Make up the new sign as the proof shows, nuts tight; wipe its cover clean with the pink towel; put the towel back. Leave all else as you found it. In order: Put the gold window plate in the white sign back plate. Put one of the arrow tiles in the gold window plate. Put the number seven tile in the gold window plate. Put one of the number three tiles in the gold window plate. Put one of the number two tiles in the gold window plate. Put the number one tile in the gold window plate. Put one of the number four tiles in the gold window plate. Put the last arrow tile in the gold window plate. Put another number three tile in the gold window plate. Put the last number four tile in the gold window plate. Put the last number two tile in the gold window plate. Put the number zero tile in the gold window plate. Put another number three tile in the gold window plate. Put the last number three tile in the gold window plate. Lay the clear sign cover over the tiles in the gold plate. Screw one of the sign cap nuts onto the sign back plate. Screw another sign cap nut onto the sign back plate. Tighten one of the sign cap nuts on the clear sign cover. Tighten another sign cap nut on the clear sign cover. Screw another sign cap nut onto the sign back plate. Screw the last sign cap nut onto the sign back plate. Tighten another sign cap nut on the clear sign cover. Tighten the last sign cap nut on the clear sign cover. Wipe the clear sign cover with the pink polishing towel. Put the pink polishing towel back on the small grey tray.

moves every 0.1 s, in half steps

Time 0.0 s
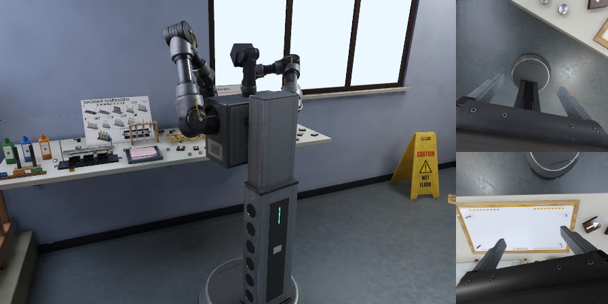C520 R529621728500600500416500446110e587538719 L472617644500600500584500554110e446498610

hold
R500496500 L500496500
R500484500e500484500 L500484500e500484500
R500468500e500468500 L500468500e500468500
R498452499e500454500 L500452500e498454499
R500442497e501448498 L500442497e499448492
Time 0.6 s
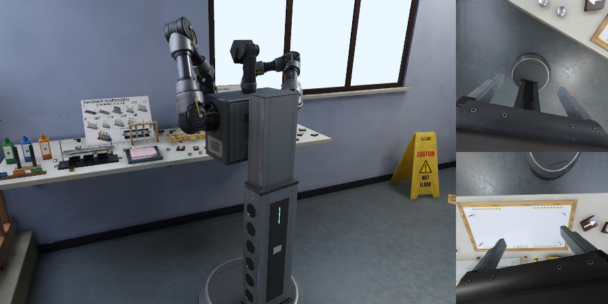C520 R529616728500600500416500446110e587533719 L472612644500600500584500554110e446493609

R501440498e501446498 L500440500e498446490
R500446500e501448498 L500446500e500450497
R500452500e500452500 L500452500e500452500
R499454502e500452500 L500454500e502454501
R500452500e500452500 L500454500e500452500
